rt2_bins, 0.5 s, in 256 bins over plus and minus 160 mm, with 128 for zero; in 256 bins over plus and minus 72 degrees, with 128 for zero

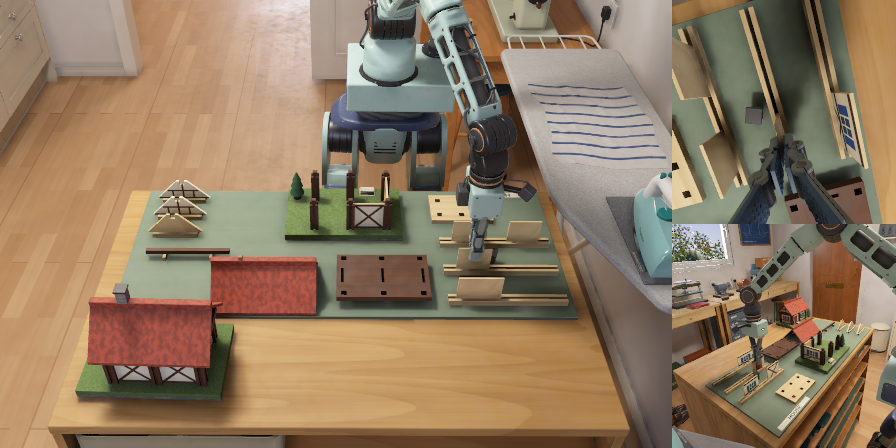R 570 166 72, 2 2 -100, 100 1 2, 3. Base. Camera 1638 -92 1069, -75 -2 -66, -2 100 0

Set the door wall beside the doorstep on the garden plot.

0 127 126 150 128 128 128 255 128 128 128
